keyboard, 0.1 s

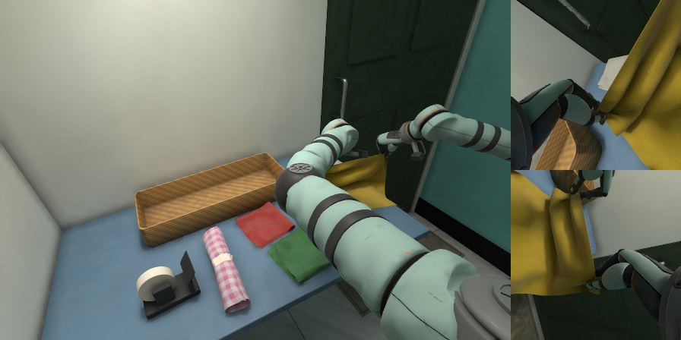R 378 475 743, 18 92 34, -76 -9 64, 0, tips 13 35 106, 18 41 105, 4 39 106. L 174 498 717, -14 99 5, 1 5 -100, 0, tips 13 -32 105, 17 -42 105, 3 -39 106. Base. Camera 1370, -5 56 83, 100 8 0

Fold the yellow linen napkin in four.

R> r1 w3 k1 l1 L> a1 f1 w6 k1
